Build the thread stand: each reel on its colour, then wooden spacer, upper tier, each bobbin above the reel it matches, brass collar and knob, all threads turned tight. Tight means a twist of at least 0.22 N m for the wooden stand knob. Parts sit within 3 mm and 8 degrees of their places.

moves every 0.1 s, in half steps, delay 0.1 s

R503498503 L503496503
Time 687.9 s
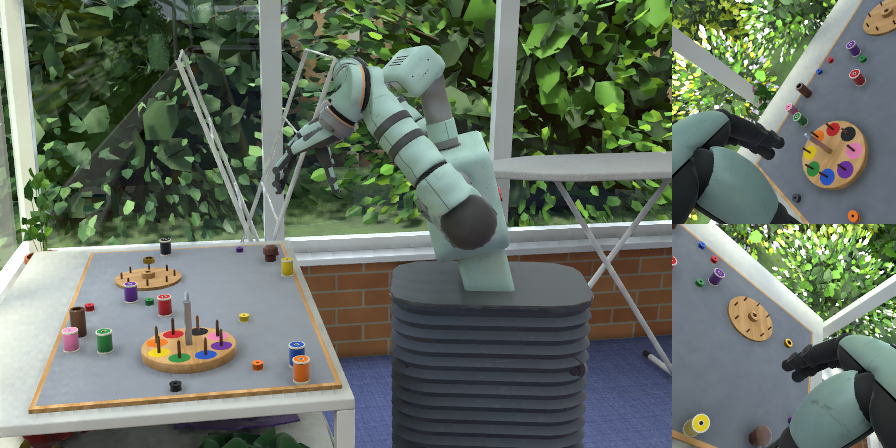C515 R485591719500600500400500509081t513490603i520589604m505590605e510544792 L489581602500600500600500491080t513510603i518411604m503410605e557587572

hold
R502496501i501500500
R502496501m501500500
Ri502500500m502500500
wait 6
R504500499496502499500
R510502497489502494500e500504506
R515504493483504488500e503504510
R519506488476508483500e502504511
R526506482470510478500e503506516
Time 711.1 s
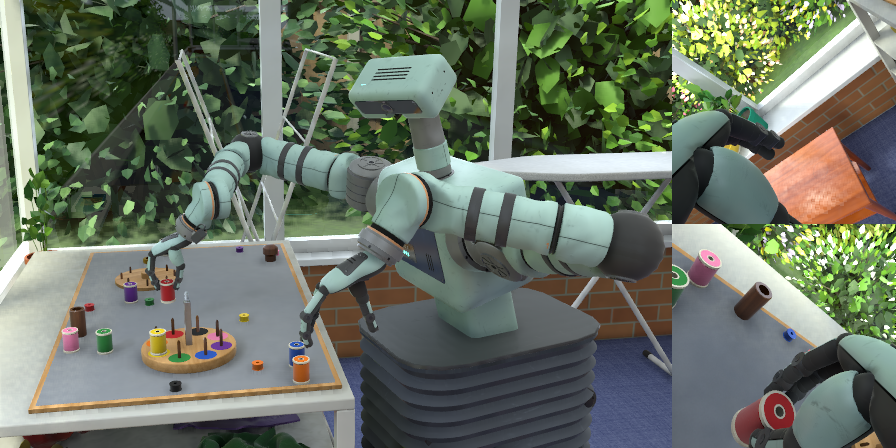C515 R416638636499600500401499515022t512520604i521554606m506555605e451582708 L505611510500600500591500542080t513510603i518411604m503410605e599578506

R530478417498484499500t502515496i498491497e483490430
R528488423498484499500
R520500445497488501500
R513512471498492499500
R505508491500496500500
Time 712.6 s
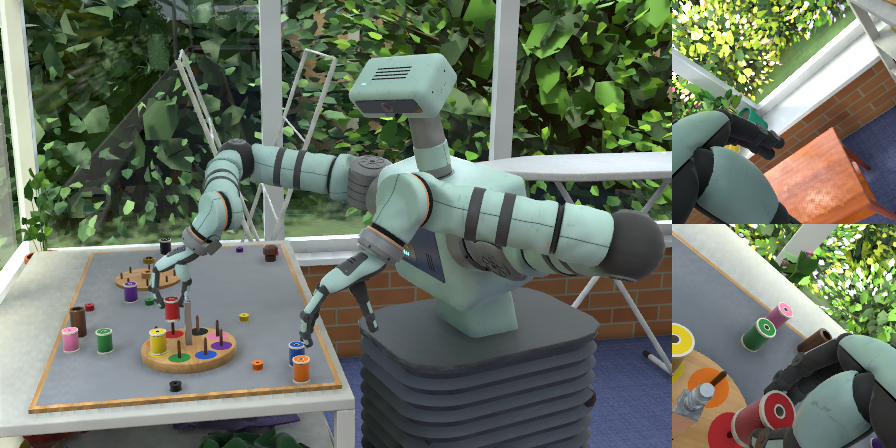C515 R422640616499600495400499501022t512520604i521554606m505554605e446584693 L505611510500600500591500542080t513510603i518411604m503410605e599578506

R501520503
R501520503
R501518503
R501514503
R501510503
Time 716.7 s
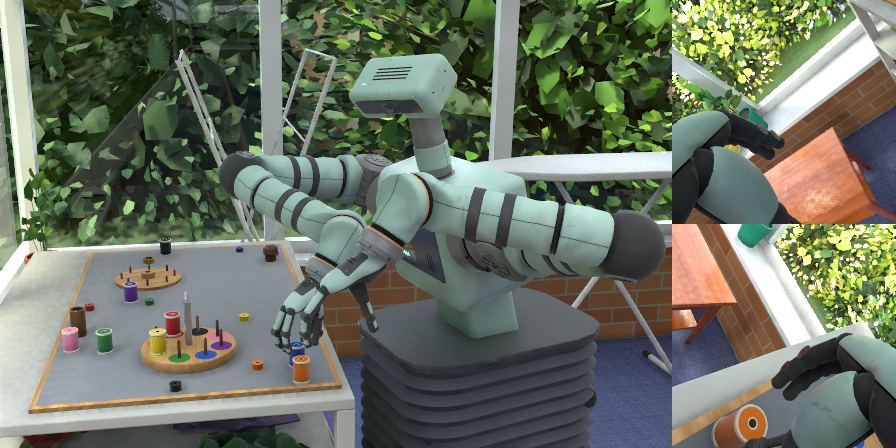C515 R487644576500600500418500443043t513512605i520567605m505567605e455582641 L505611510500600500591500542080t513510603i518411604m503410605e599578506

R501526504
R501532504t500503500i500497500m500497500
R501528503t500505500i500495500m500495500
R501516503t500505500m500495500
R501506503t500505500i500495500m500495500
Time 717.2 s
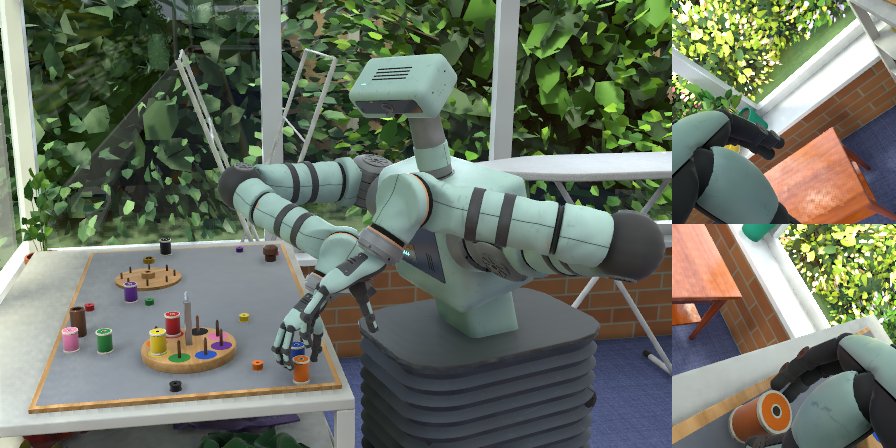C515 R487652576501600500418501443037t513515605i520564605m505564605e455588641 L505611510500600500591500542080t513510603i518411604m503410605e599578506

Rt500505500i500495500m500495500
Ri500495500m500494500
Rt500504500i500495500m500494500
Rt500505500i500495500m500494500
Rt500501500i500499500m500499500
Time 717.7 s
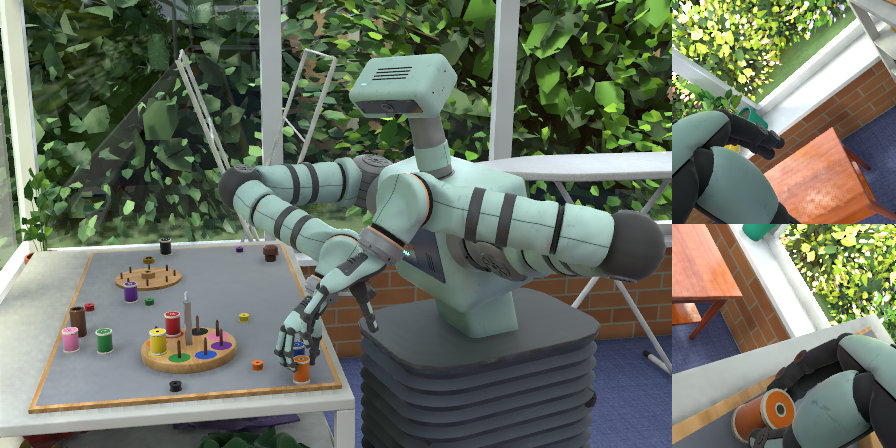C515 R487652576501600500418501443025t513519605i520557605m505557606e455589641 L505611510500600500591500542080t513510603i518411604m503410605e599578506

R501496503t500506498i500498499m500498498
R499484504500502500500t501512497i499496499m500496498
R492468505500506500500t501515496i499494498m500493497
R474448514500510500500
R456432522499514502500i499493498
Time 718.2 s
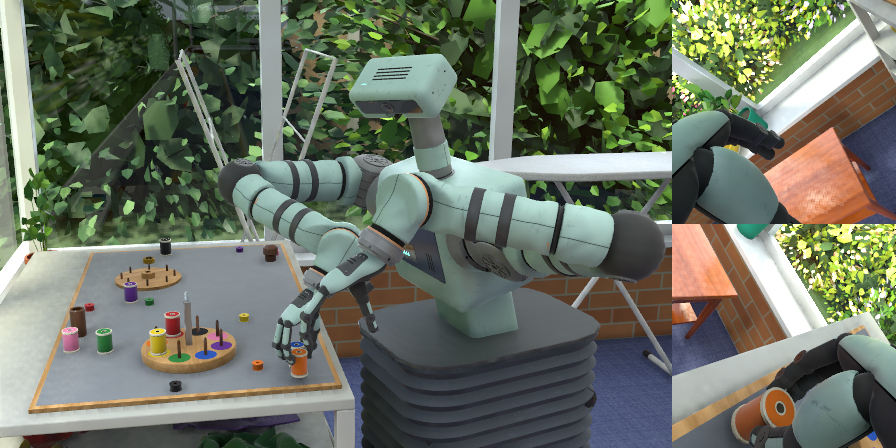C515 R486649577501600500417501445023t513521604i520557605m506556605e455586641 L505611510500600500591500542080t513510603i518411604m503410605e599578506

R441428528499518502500e482458551
R434430529500518500500m499493498
R430434530500516500500
R429438532502516501500
R426442533502518501500
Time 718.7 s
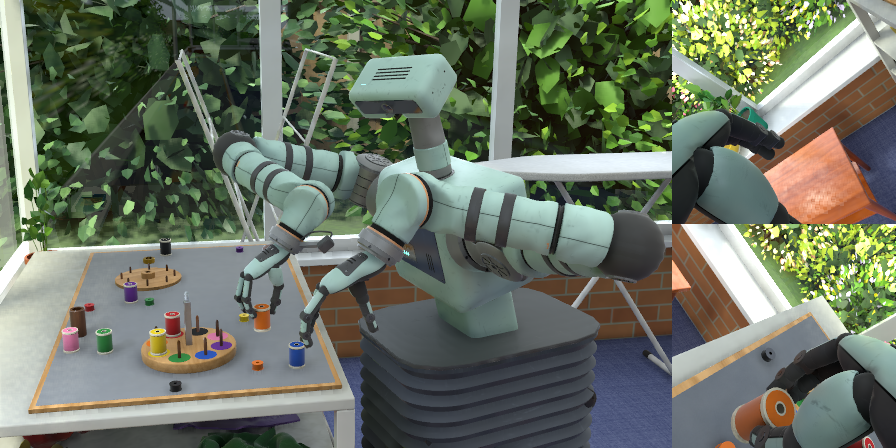C515 R468630584501600500409500459022t513521604i520557605m505555605e451574656 L505611510500600500591500542080t513510603i518411604m503410605e599578506

R421446535500518500500
R421450535499516502500
R419454536499518502500
R416462538500518500500
R414470539502518501500
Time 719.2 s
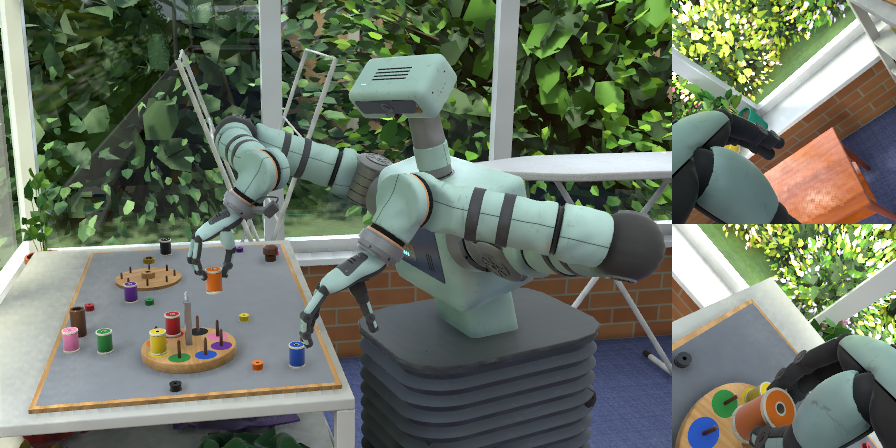C515 R445616594501600500403501475022t513521604i520557605m505555605e449568671 L505611510500600500591500542080t513510603i518411604m503410605e599578506

R412486538501520503500
R412506538499522502500e490530522
R424534534499520502500
R439560529499516502500
R458576521499514502500
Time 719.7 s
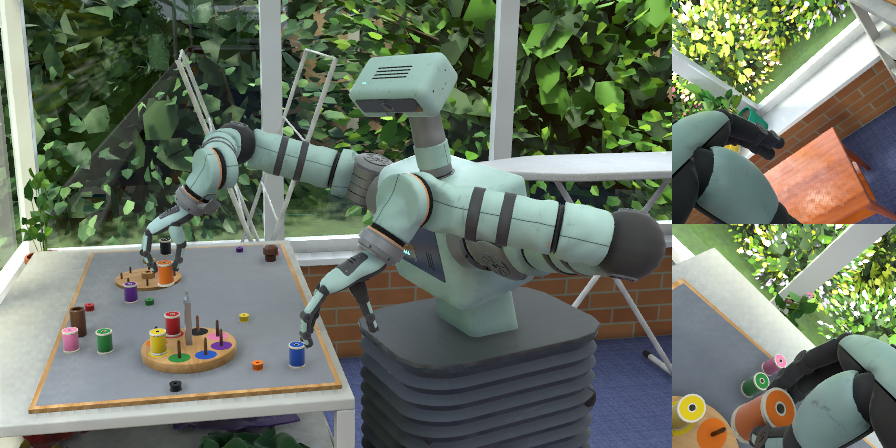C515 R422619603501600500400501494022t513521604i520557605m505555605e447573680 L505611510500600500591500542080t513510603i518411604m503410605e599578506

R476578513499510502500
R492562505
R499538502500502500500
R503516503500502500500
hold
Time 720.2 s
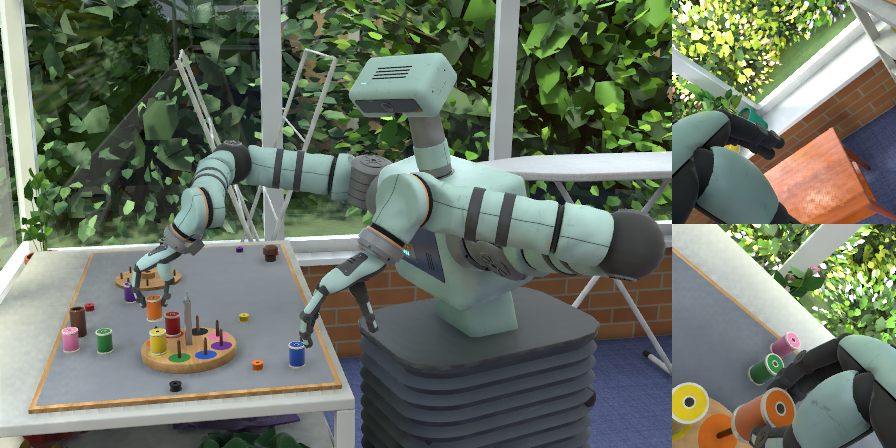C515 R417636605500600500400500500022t513521604i520557605m505555605e445583680 L505611510500600500591500542080t513510603i518411604m503410605e599578506

hold
hold
R499502502
R499506502
R501508503t499513497
R501510503
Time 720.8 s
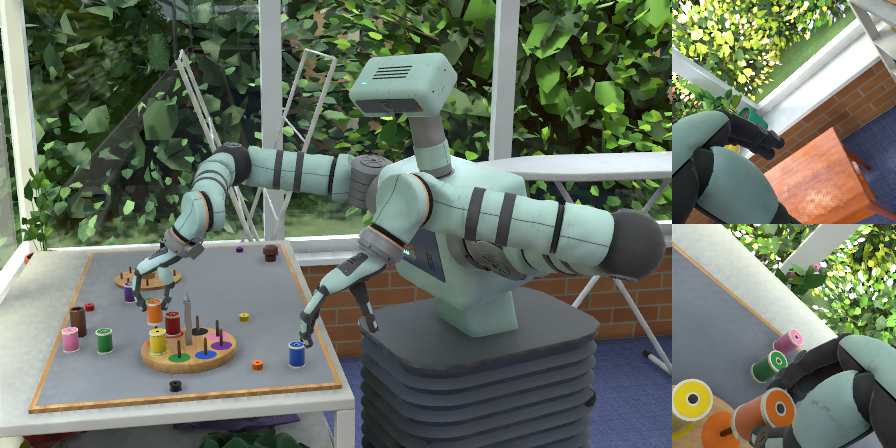C515 R417638605500600500400500501022t513521604i520557605m505555605e445584680 L505611510500600500591500542080t513510603i518411604m503410605e599578506

R501512503
R501514503
R501518503
R501520503
R501520503
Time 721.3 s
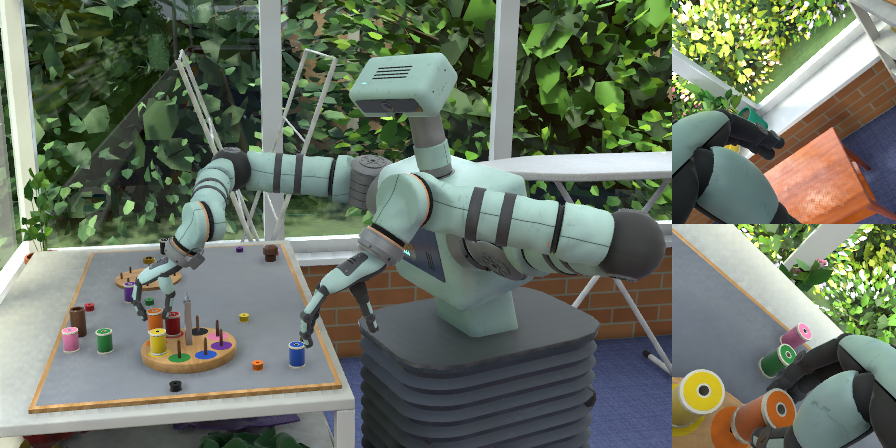C515 R417643605500600500400500501022t512521604i520556605m505555605e444586680 L505611510500600500591500542080t513510603i518411604m503410605e599578506

R501520503
R501516503
R501510503
Rt502514497
hold
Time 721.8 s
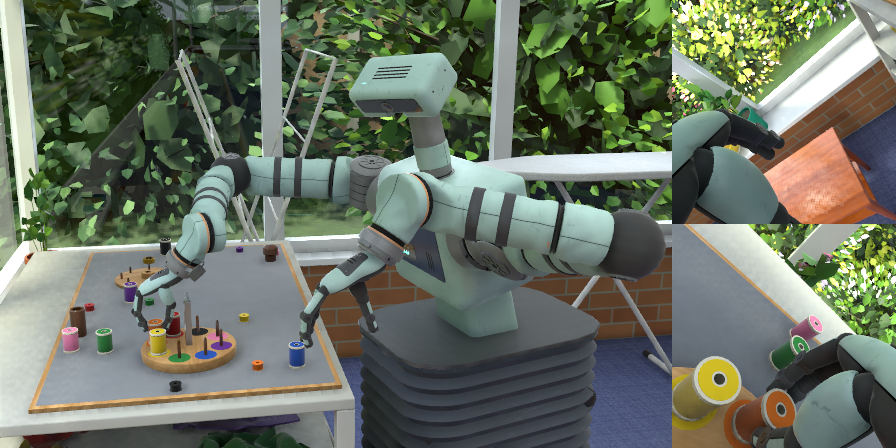C515 R417647605500600500400500501022t512521604i520556605m505555605e444590679 L505611510500600500591500542080t513510603i518411604m503410605e599578506

hold
Rt500507499i500497500m500497499
R501496503t499500500i500499500m500500501
Rt499499500i500501500m500501500
Rt500499500i500502500m500502500
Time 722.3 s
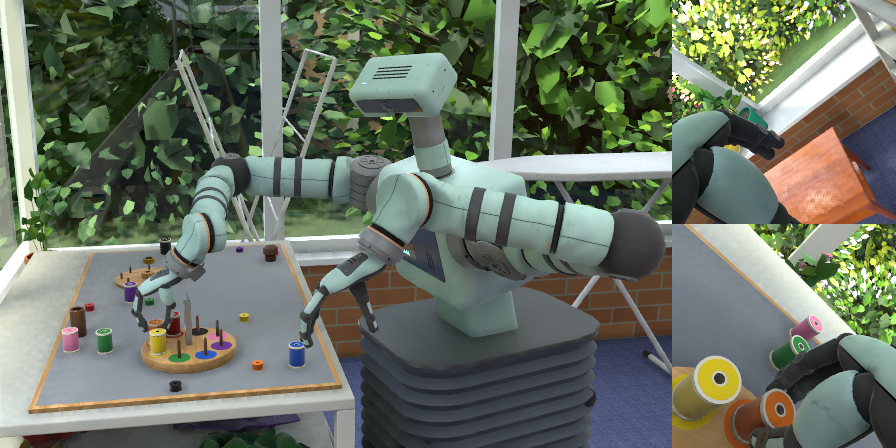C515 R417647605500600500400500501024t512520605i520557605m505556606e444590680 L505611510500600500591500542080t513510603i518411604m503410605e599578506

Rt500498499i500503499m500502499
R501494503t500498500i500503500m500503500
R501482503t500494500i500506500m500507500
R499470502500498500500t501495500
R489462502499486502500t501497500
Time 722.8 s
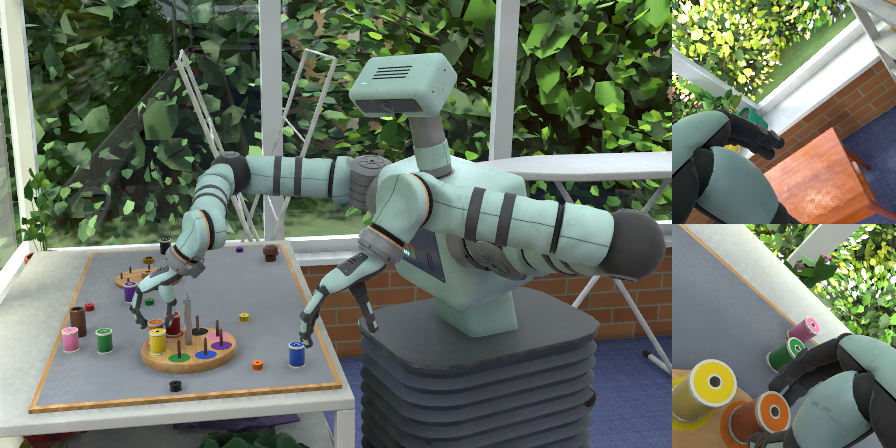C515 R417645605500600500400500500034t512516605i520562605m505562606e444589680 L505611510500600500591500542080t513510603i518411604m503410605e599578506

R478462503499474502500
R467472503500468500500
R456480503498466499500t500498500i500502500m500502500
R450488503498466499500i500503500m500503500
R450494503500466500500t500498500
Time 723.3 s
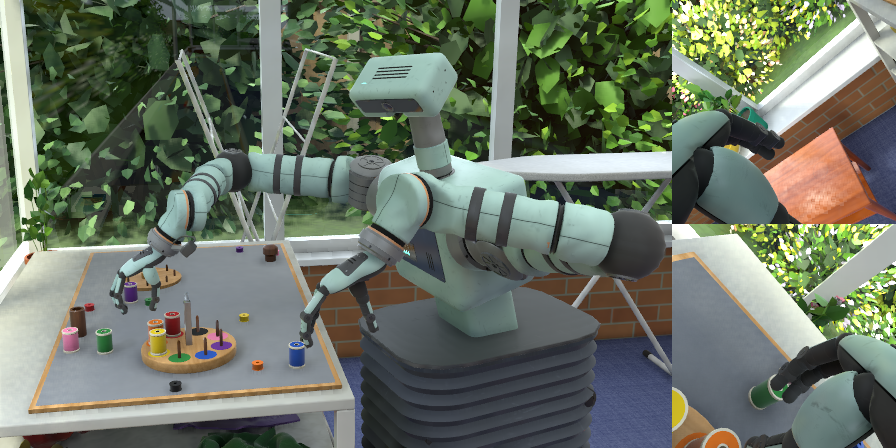C515 R408638605500600500403500474040t512513605i520565605m505565606e444588685 L505611510500600500591500542080t513510603i518411604m503410605e599578506

R450500503500466500500
R452506504499464502500
R456512503499466502500
R463516503499468502500
R475518504499476502500
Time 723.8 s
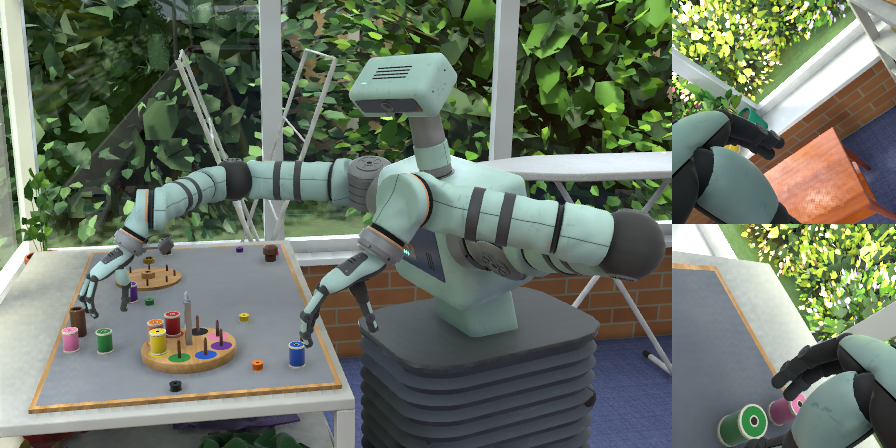C515 R395640606501600500417501444043t512512605i520567605m505567606e444594687 L505611510500600500591500542080t513510603i518411604m503410605e599578506

R490514503497486501500
R499508504499492502500
R501500503
R502498501500500500500
hold
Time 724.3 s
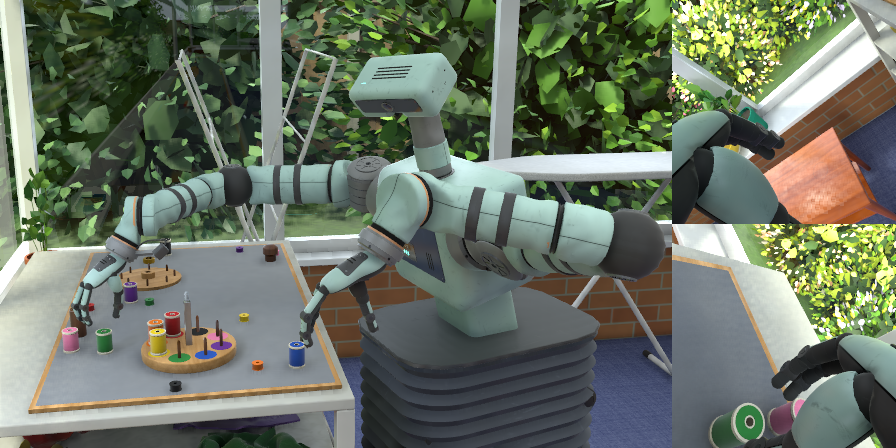C515 R392643606499600500423499436043t512512605i520567605m505567606e444597687 L505611510500600500591500542080t513510603i518411604m503410605e599578506

R501498503
R503506503
R504518501501500498500
R504528501
R504532501t500503500i500497500m500496500
